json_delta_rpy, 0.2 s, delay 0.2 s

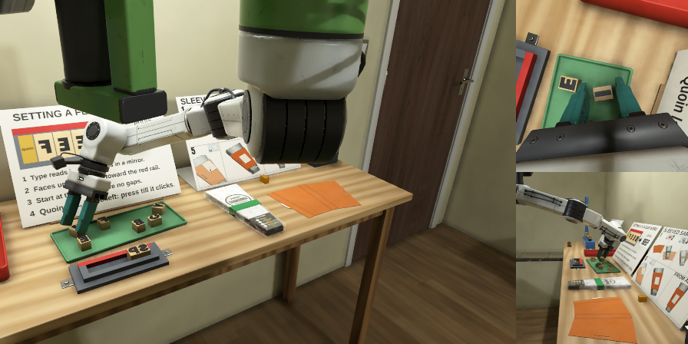R 896 -12 39, -6 51 -86, 99 11 0, 42. Base. Camera 109 411 539, 50 -77 -39, -82 -56 6

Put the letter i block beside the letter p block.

{"arm": {"rotation": {"roll": -0.2, "pitch": 0.2, "yaw": 0.0}}}
